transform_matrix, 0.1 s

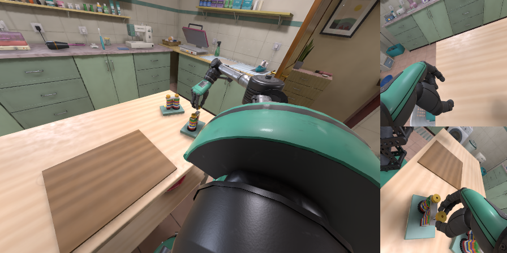R 323 -650 943, 1 1 -100, 35 94 1, 19, tips 15 28 124, 23 62 125, 6 62 125, -10 43 56, -22 41 51. L 550 302 1000, 0 -26 -97, -100 0 0, 31, tips 15 -15 124, 15 -79 125, 6 -44 74, -10 -40 66, -21 -39 60. Base. Head -61 36. Camera 103 -77 1294, 31 -71 -63, -87 -49 12
right matrix: -0.935 0.354 0.005 0.323 0.354 0.935 0.010 -0.650 -0.001 0.011 -1.000 0.943; gripper: 0.019; thumb: 0.015 0.028 0.124; index: 0.023 0.062 0.125; middle: 0.006 0.062 0.125; ring: -0.010 0.043 0.056; little: -0.022 0.041 0.051
left matrix: 0.001 -1.000 0.001 0.550 -0.967 -0.002 -0.256 0.302 0.256 -0.001 -0.967 1.000; gripper: 0.031; thumb: 0.015 -0.015 0.124; index: 0.015 -0.079 0.125; middle: 0.006 -0.044 0.074; ring: -0.010 -0.040 0.066; little: -0.021 -0.039 0.060
base: 0.000 0.000 0.000
head: -1.063 0.624

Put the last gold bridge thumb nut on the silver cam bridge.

right matrix: -0.936 0.351 -0.005 0.323 0.351 0.936 0.003 -0.648 0.005 0.001 -1.000 0.943; gripper: 0.004; thumb: 0.016 0.044 0.120; index: 0.022 0.054 0.122; middle: 0.006 0.053 0.122; little: -0.021 0.041 0.051
left matrix: 0.001 -1.000 0.001 0.550 -0.966 -0.002 -0.257 0.303 0.257 -0.001 -0.966 1.001; little: -0.021 -0.039 0.059
head: -1.060 0.623
